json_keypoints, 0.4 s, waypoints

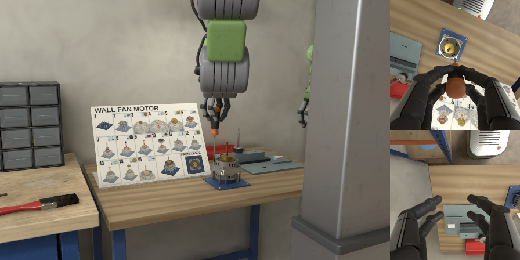R 457 -403 206, 0 0 -100, 0 100 0, 48, tips 19 -32 146, 18 32 147, -18 32 147, -18 -32 147. L 561 -39 236, 0 0 -100, -31 95 0, 7, tips 18 13 146, 18 -11 146, -18 -10 146, -18 12 146. Base. Camera -519 538 423, 89 -41 -19, -42 -91 1
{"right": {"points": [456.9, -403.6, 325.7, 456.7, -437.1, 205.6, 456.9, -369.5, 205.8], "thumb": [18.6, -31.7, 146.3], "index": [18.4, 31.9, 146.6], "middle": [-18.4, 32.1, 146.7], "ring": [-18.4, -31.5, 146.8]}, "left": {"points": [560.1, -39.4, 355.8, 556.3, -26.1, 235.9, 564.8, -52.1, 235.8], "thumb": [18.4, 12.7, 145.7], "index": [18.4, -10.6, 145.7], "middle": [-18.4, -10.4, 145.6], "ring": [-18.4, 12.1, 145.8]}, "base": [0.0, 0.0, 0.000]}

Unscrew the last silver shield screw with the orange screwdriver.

{"right": {"points": [457.6, -403.3, 325.8, 457.4, -436.8, 205.8, 457.5, -369.2, 205.9], "index": [18.4, 32.0, 147.3], "middle": [-18.4, 31.4, 146.6], "ring": [-18.4, -31.6, 146.8]}, "left": {"points": [560.4, -38.9, 353.8, 551.1, -35.8, 233.8, 570.0, -42.4, 233.9], "thumb": [17.7, 3.6, 141.7], "index": [20.4, 6.3, 137.8], "middle": [-16.4, 6.7, 137.6], "ring": [-16.4, -8.9, 135.8]}, "base": [0.4, 0.0, 0.000]}
